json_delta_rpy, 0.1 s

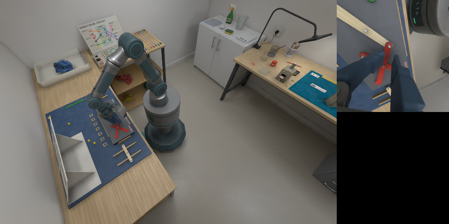R 412 77 912, -23 17 -96, -79 54 28, 21. Base. Camera 399 710 1778, -31 -47 -83, -82 58 -2

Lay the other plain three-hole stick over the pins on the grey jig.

{"arm": {"position": {"x": 4.2, "y": 20.3, "z": 1.0}, "rotation": {"roll": 0.0, "pitch": -0.1, "yaw": 3.7}, "grip": 0.29}}
